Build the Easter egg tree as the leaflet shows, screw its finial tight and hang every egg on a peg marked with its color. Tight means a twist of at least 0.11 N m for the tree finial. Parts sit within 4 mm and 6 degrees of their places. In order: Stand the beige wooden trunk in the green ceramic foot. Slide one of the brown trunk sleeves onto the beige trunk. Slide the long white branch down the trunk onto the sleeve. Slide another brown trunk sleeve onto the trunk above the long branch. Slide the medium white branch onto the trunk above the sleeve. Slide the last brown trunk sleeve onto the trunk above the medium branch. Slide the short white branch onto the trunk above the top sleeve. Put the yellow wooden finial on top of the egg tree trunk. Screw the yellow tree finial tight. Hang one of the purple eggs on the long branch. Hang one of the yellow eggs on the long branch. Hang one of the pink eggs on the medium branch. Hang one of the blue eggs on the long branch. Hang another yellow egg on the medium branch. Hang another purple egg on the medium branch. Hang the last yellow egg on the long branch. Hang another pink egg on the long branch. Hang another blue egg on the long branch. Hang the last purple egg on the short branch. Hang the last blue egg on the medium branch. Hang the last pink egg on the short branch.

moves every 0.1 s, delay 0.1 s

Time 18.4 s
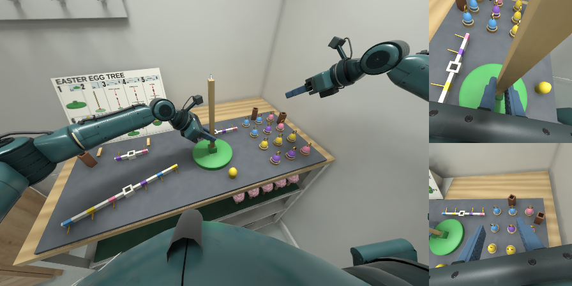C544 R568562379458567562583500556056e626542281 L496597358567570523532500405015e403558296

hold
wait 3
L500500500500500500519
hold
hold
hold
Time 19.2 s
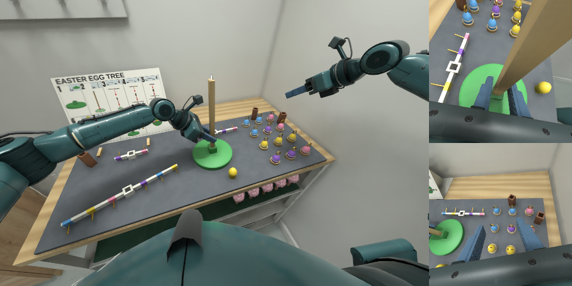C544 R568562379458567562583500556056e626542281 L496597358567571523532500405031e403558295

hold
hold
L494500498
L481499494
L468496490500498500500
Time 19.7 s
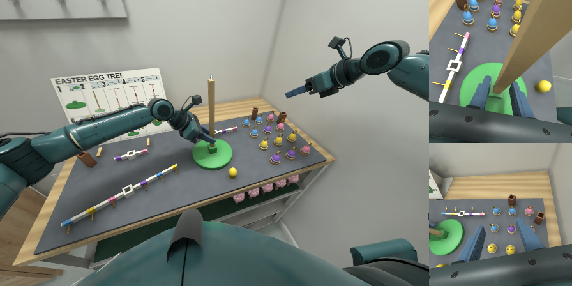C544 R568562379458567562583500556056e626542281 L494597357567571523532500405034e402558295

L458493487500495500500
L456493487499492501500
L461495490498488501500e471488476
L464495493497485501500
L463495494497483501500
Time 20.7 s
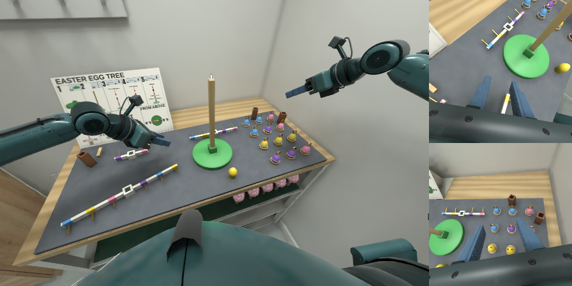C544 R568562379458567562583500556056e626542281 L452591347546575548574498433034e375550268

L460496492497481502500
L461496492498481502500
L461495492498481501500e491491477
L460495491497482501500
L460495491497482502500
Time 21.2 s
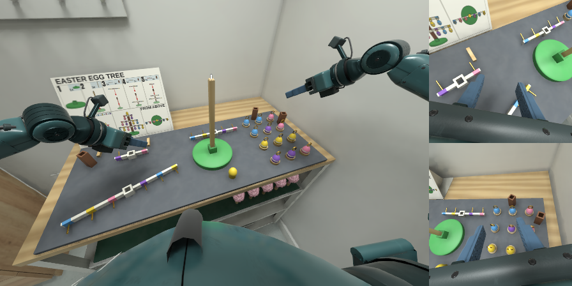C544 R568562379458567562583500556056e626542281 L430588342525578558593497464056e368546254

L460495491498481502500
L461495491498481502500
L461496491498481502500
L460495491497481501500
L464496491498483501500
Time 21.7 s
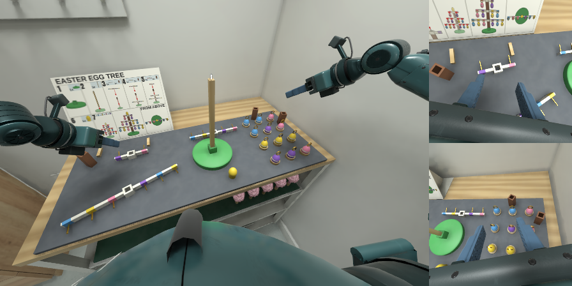C544 R568561379458567562583500556056e626542281 L408585336502581559600499499056e366544242

L472497493498487501500
L483498495499492501500
L492499498
hold
hold
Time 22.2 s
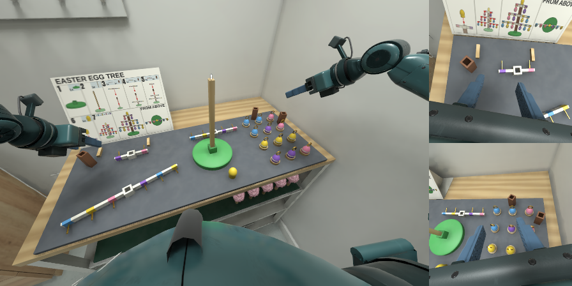C544 R568561379458567562583500556056e626542281 L398584333491582557599500516056e365543237

hold
B500501504
B499504517
B498508535
B497511548
B496512551
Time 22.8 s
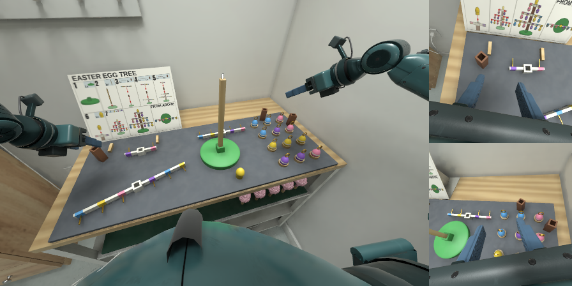C544 R568562379458567562583500556056e627542278 L398584333491582557599500516056e365543240

B497510543
L501499500 B498506526
hold
hold
hold
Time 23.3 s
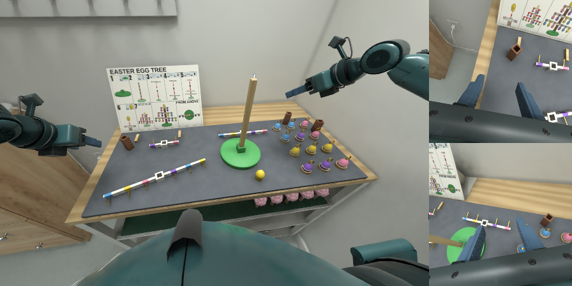C544 R568561379459567562583500556056e626542281 L398584333491582557599500516056e365543237

hold
hold
hold
hold
L500504506501504500500
L501509513502509499500
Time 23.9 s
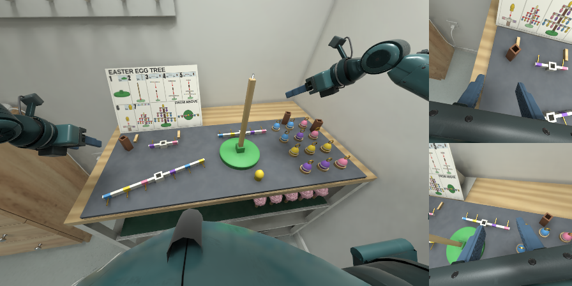C544 R568561379458567562583500556056e626542281 L398584333491582557599500516056e365543237

L501513518503514499500
L501514521504516499497
L501515522505517499500
L502515522505517499500
L502515522505517499500
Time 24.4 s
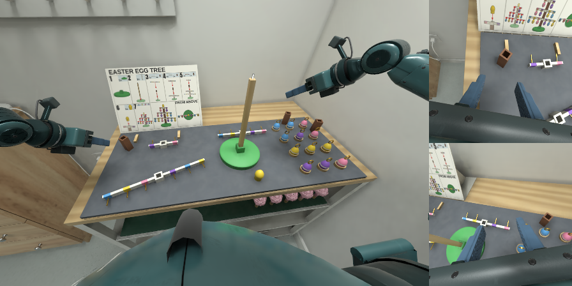C544 R568561379458567562583500556056e626542281 L398590343507578562600498490053e365545240

L501515523505517499500
L501515522505516499500
L501514520505516499500
L501511517504513500500
L501508512503510500500
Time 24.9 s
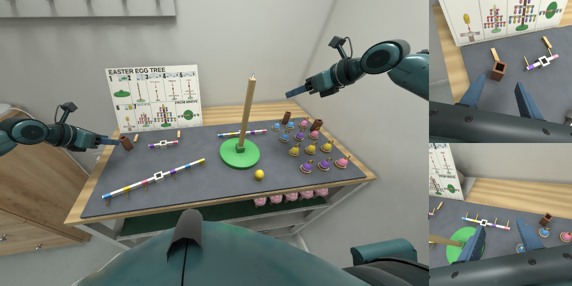C544 R568561379458567562583500556056e626542281 L399599355529572563592499460053e367550247

L501504506
hold
hold
hold
L502509505500499500500
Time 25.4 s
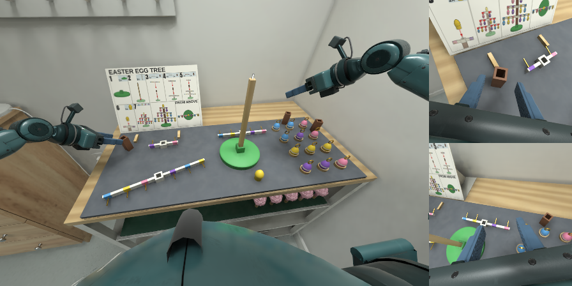C544 R568561379458567562583500556056e626542281 L399601358534571562588500452053e368552251

L504519511500498500500
L506523514500497500500e506506515
L507522513e506504514
L506518511e506506512
L505516509
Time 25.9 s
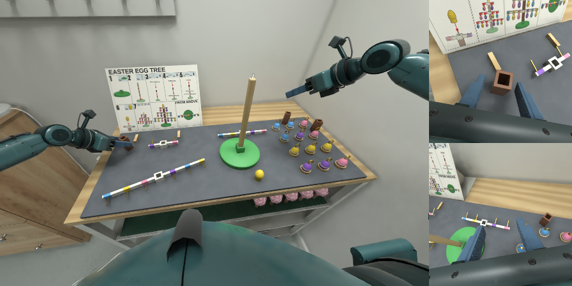C544 R568561379458567562583500556056e626542281 L402610364532571563589500455053e370554257

L502509506
L501503502
hold
L500500499500500500460
L500500500500500500460
L500500500500500500460
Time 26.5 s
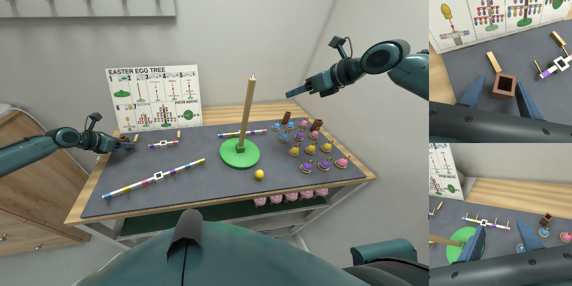C544 R568561379458567562583500556056e626542281 L402614366532571563589500455053e372557260

hold
hold
L500500500500500500460
L500500500500500500460
L500500500500500500467
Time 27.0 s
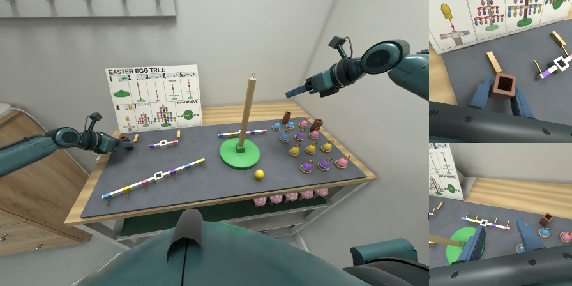C544 R568561379458567562583500556056e626542281 L403614366532571563589500455029e372557260

hold
hold
L500498500
L501486500
L503473500
L510467499500502500500
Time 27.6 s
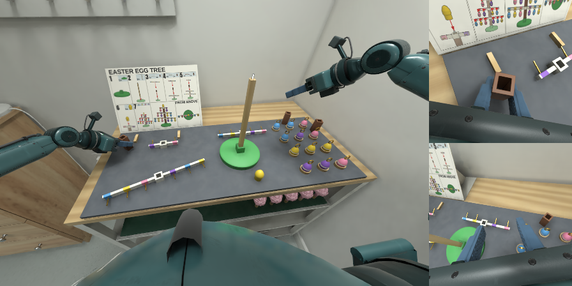C544 R568561379458567562583500556056e626542281 L403612366532571563589500455026e372556259

L519467498500505500500
L531468498500507500500
L540471498500509500500
L545471497500510500500e505491513
L545471496500510500500e506488515
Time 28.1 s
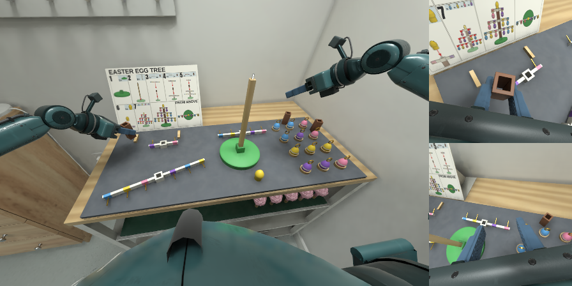C544 R568561379458567562583500556056e626542281 L416594366538571560584500446026e372551261

L546471496500510500500
L545472496500510500500
L546471497500511500500
L545471496500511500500
L545471496500510500500
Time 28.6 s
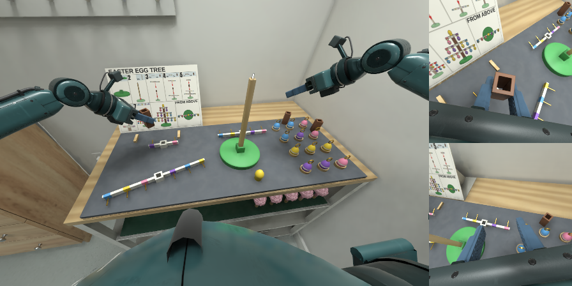C544 R568561379458567562583500556056e626542281 L441578364548571551572500431026e376546271

L545470496500510499500e517487523
L545471497500510499500e519485522
L544472497500510500500
L545472496500510500500
L545470496500510500500
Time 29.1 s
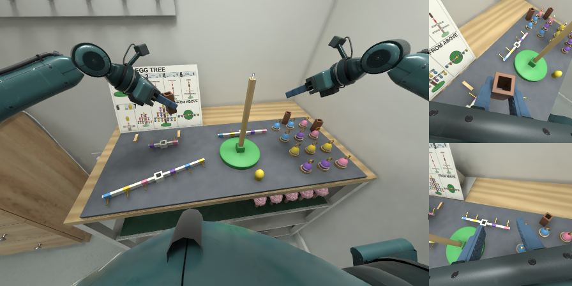C544 R568561379459567562583500556056e626542281 L465562362558571541558500418026e386539284

L544471496500510500500
L545471496500510500500
L545471496501510499500e532484519
L545471496501510499500e536481518
L544471496500510500500e538481515
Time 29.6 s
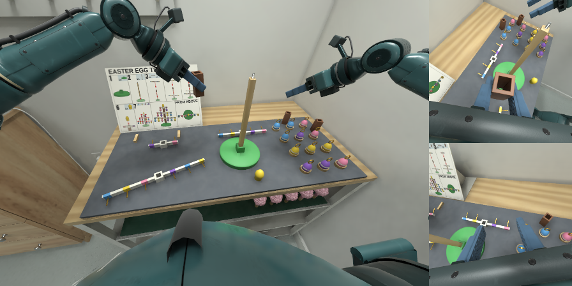C544 R568561379458567562583500556056e626542281 L490546361565571529541500409026e403531296

L544471496500510500500
L545470496501510500500
L544472496501510500500
L539476496500509499500
L531484498500506499500
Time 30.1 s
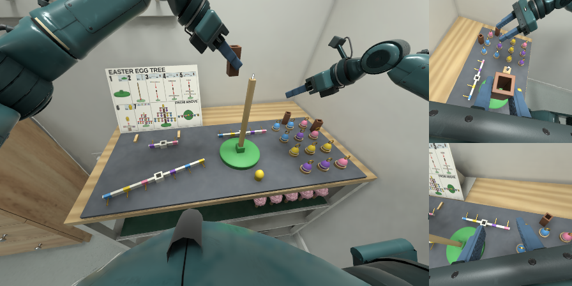C544 R568561379459567562583500556056e626542281 L515531359569571516522500403026e426522303

L523496500500504500500
L516506500
L508506501
hold
hold
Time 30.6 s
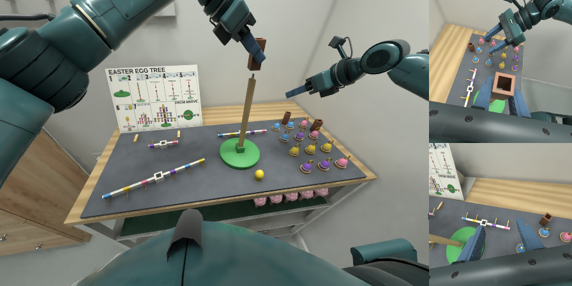C544 R568561379458567562583500556056e626542281 L526528358570571511516500401026e439520304

hold
L500501500
hold
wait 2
L500501500
L501503500
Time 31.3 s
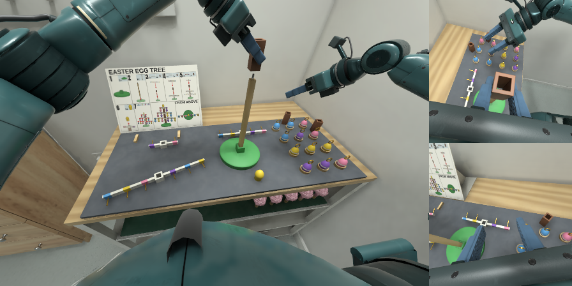C544 R568561379458567562583500556056e626542281 L526529358570571511516500401026e439520305

L501505500
L501506500
L501506501500500501500
L500505501e499498499
L500505500
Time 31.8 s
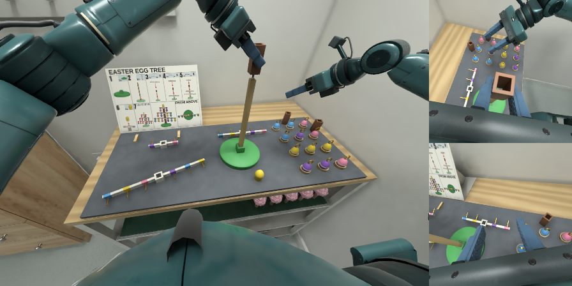C544 R568561379458567562583500556056e626542281 L527531359569571511516500401026e438522305

L500505499
L500506500
L500506500
L500506500
L500506500
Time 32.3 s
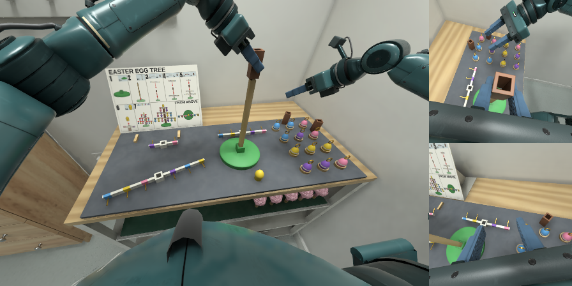C544 R568561379458567562583500556056e626542281 L527534359569571511516500401026e437522305

L500505500
L500505500
hold
hold
hold
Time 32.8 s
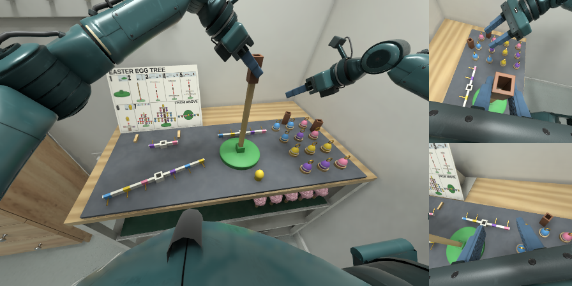C544 R568561379458567562583500556056e626542281 L527537359569571511516500401026e436524305

L500511500
L500524500
L500535500
L500541500e491521503
L500545500e491522502
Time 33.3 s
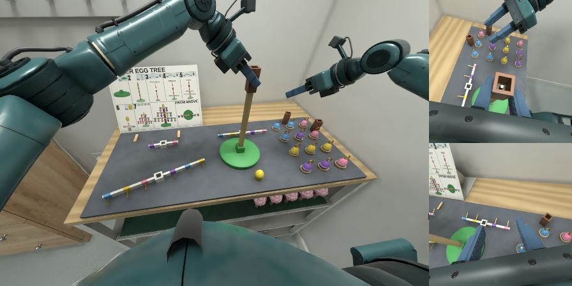C544 R568561379458567562583500556056e626542281 L527546359569571511516500401026e434530306

L500545500e492523501
L500545500e495523501
L500545500e495523500
L500545500
L500545500
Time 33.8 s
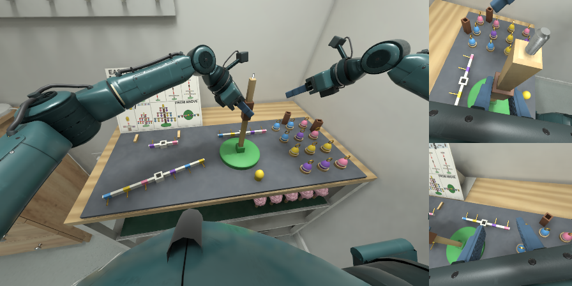C544 R568561379458567562583500556056e626542281 L527570359569571511516500401026e430542307

L500544500
L500543500
L500538500e501518497
L500531499e502513498
L500520500500500500500
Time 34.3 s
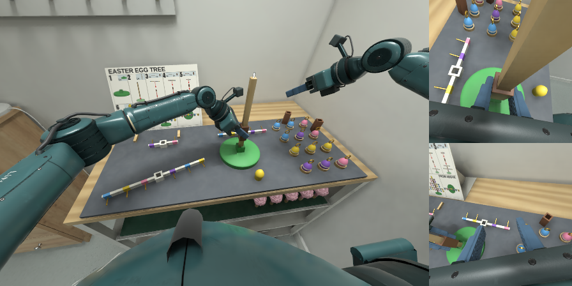C544 R568561379458567562583500556056e626542281 L527594359569571511516500401026e430555306

L500513500
hold
L500501500500500500518
hold
hold
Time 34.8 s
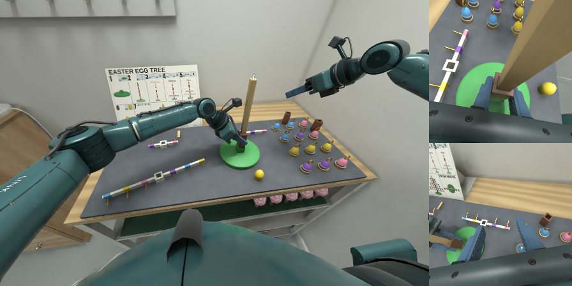C544 R568562379458567562583500556056e626542281 L527601359569571511516500401031e431558305

hold
hold
hold
L486497498
L471495495
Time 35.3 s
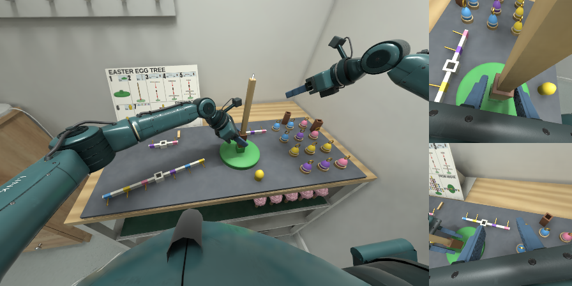C544 R568561379458567562583500556056e626542281 L527600359569571511516500401044e431558305

L458494492500499501500
L452496488499498502500e454493487
L449500483498497504500e454493484
L448505479498496505500e454492480
L449507478498495506500
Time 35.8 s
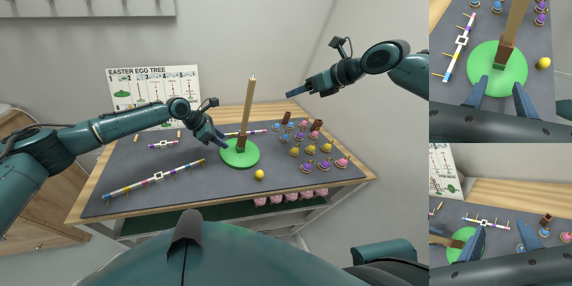C544 R568561379458567562583500556056e626542281 L505598353566574513519500402044e409556299

L450507477497494506500
L450507477497494507500
L449508476498495507490
L449508476498495507500e467492469
L450508477497494506500e469490467
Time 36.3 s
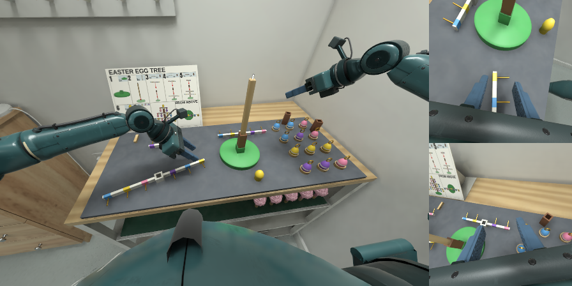C544 R568562379458567562583500556056e626542281 L477602340556581517529499404044e388553284

L450506478497494506500
L450507477498494507500
L450507477498495507500
L452507478497495506500
L460506482498496505500
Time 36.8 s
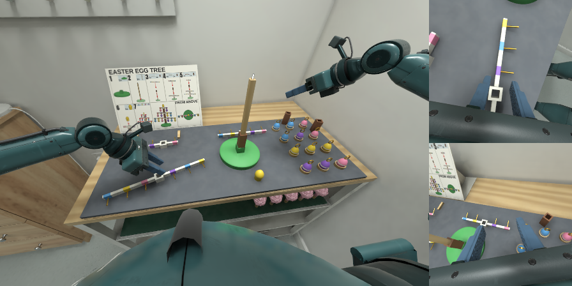C544 R568561379458567562583500556056e626542281 L450606327544588519540500408034e373549264

L470504486499497504500
L484502492499498502500
L495501498499499501500
hold
hold
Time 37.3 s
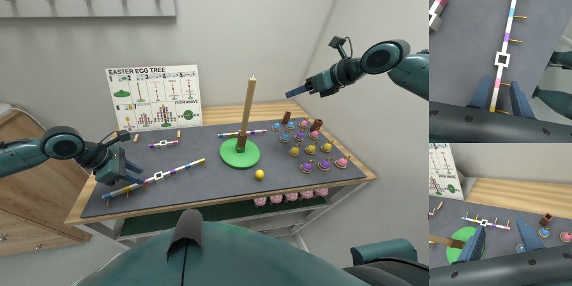C544 R568561379458567562583500556056e626542281 L437607320538590519545500411034e368548253

L505511504
L510521507e505504514
L512524507500499500500
L510520506
L506513502
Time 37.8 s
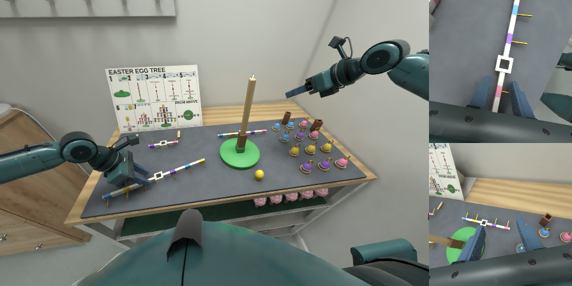C544 R568562379458567562583500556056e626542281 L440615323538591519545500411034e370550257

hold
L500500500
L500500500500500500466
hold
hold
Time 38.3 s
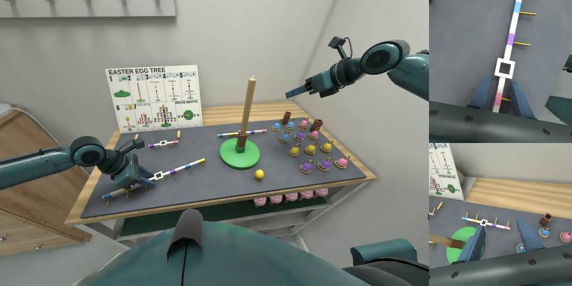C544 R568562379458567562583500556056e626542281 L441618323538591519546500411030e371551259

hold
hold
hold
L500497500
L501486500
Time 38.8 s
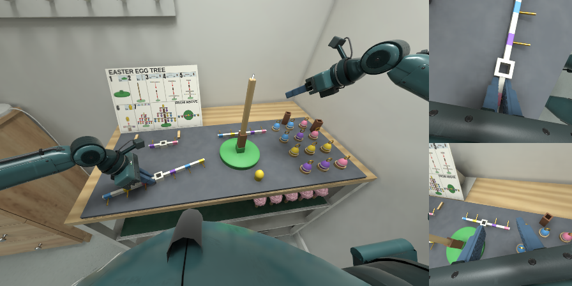C544 R568562379458567562583500556056e626542281 L441618323538591519546500411009e371551259

L503473500
L509466501500501500500
L518463501500502500500
L529464502500503500500
L537466502500503500500e513485528
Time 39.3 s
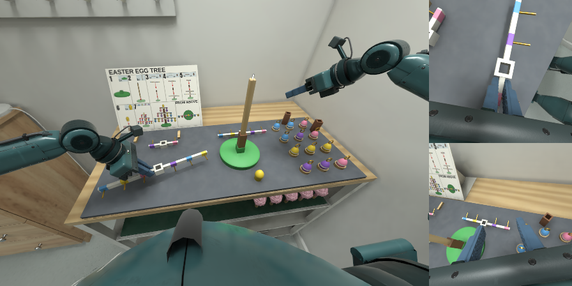C544 R568562379458567562583500556056e626542281 L446604324538591519545500410009e371547261

L540465503500504500500e518484532
L539465503500504500500e519485530
L538463504500503500500
L536462504500503500500
L533460506500504500500
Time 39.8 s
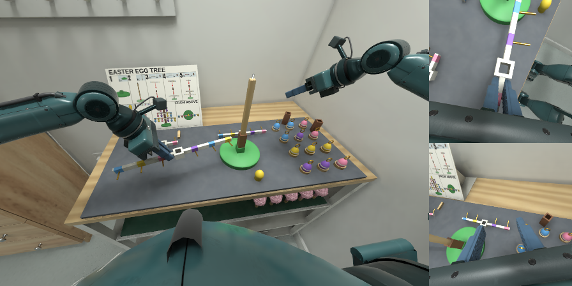C544 R568562379458567562583500556056e626542281 L466584326539591516539500408009e381539278

L529457507500504500500
L525455508500504499500
L522453509501504499500e522475513
L519452511501504500500
L517452512500503500500
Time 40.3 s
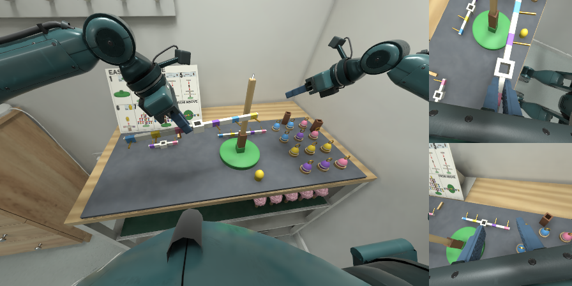C544 R568562379459567562583500556056e626542281 L482560330540591513532500405009e394527289

L519454515500503500500
L523456519500504500500
L529464523500505500500e542479513
L534472527501505499500e547482512
L537480530501504499500
